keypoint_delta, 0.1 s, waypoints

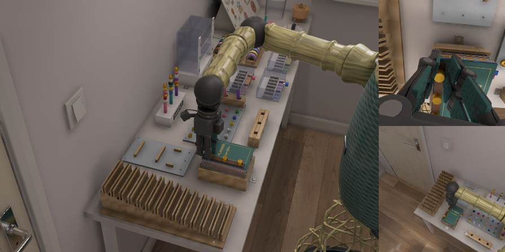R 66 968 1057, 0 100 -1, 51 1 86, 17. Base. Camera 1091, 1 64 77, 100 -1 0

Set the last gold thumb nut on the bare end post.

R503502501504500518496500484 B501500500
